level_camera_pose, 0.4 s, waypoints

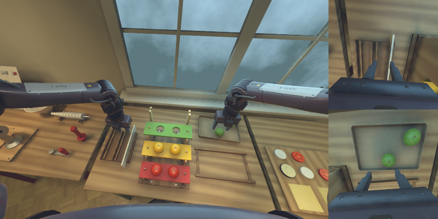R 316 620 382, 0 100 -1, 99 0 -11, 64. L -219 605 354, 0 100 0, 99 0 -13, 36. Base. Head 0 50. Camera 726, 0 77 64, 100 0 0
R579655345500600499599500489064 L445651338500600500599500487036 B500500500 E500500

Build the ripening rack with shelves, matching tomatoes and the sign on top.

R585660349500600500599500489064 B499499500
